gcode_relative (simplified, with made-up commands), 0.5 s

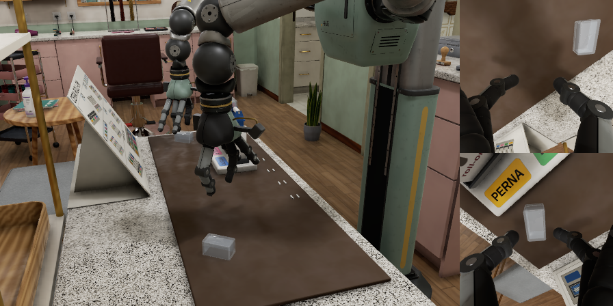R 573 -151 829, 1 0 -100, 59 81 1, 45, tips 0 -32 145, 23 99 132, 0 30 147, -23 103 129. L 585 395 872, -1 0 -100, 75 66 -1, 45, tips 0 32 145, 23 -102 129, 0 -31 147, -23 -101 130. Base. Camera 757 1137 1231, -24 -90 -37, -96 26 -3

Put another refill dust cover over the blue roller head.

T1 G91 G1 X0.0 Y0.0 Z0.0 A0.0 B0.0 C0.0 S45.3
T2 G91 G1 X26.2 Y82.1 Z-36.5 A0.1 B-0.4 C9.0 S45.5
